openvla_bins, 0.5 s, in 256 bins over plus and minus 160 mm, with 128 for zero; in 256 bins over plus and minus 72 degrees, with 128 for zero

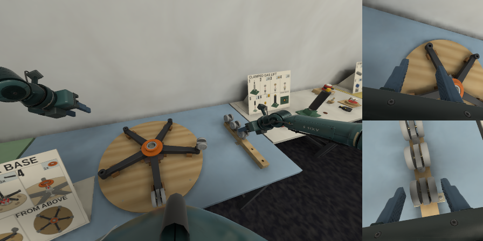R 369 49 692, -17 27 95, 96 -18 22, 63. L -396 -34 471, -2 22 98, 96 -26 7, 48. Base. Camera 583, 0 -77 -64

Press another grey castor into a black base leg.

128 151 148 128 128 128 145 128 128 128 128 128 128 112 128 128 128
